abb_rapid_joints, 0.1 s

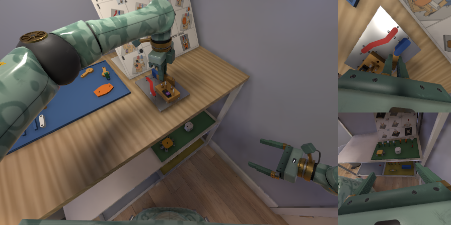R joints -28 57 8 107 134 -40 98, 381 -344 697, 55 65 -52, 77 -64 2, 110. L joints 101 3 -90 50 122 -107 -31, 637 36 857, 0 0 -100, 93 -38 0, 13. Torso joints 213. Base. Camera 194 1 1235, 57 1 -82, 2 -100 0
T_ROB_R: MoveAbsJ [-28.4,57.2,8.0,107.1,133.7,-39.6,98.3], vmax, fine, tool0;
T_ROB_R: g_MoveTo 110.0;
T_ROB_L: MoveAbsJ [101.2,2.5,-90.1,49.5,121.9,-106.7,-31.3], vmax, fine, tool0;
T_ROB_L: g_MoveTo 12.9;
Set_torso [213.4];
Set_base [0.0,0.0,0.0];

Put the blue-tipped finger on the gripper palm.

T_ROB_L: MoveAbsJ [101.2,2.4,-90.1,49.3,121.9,-106.7,-31.4], vmax, fine, tool0;
T_ROB_L: g_MoveTo 27.9;
